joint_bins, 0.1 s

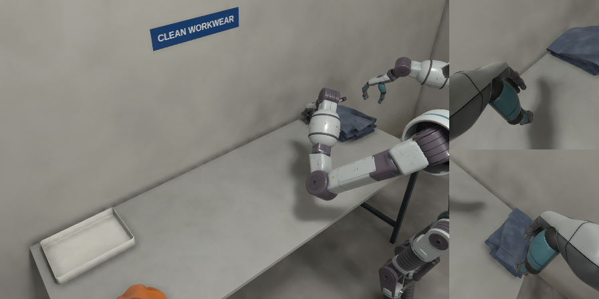R joints 54 71 -40 112 63 -65 27, 654 -396 1086, 0 0 -100, 99 17 0, 64, tips 21 15 153, 29 100 154, 6 101 154. L joints 53 24 -35 112 28 -97 34, 691 68 1078, 0 -1 -100, -98 18 0, 64, tips 21 -16 153, 30 -100 155, 6 -100 154. Torso joints 550. Base. Camera -442 1449 2176, 67 -46 -58, -59 -80 -4

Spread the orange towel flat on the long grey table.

128 128 128 128 128 128 128 138 128 128 128 128 128 128 128 128 128 128 128 128 128 128 128 128 138 128 128 128 128 128 128 128 128 128 128 128 139 128
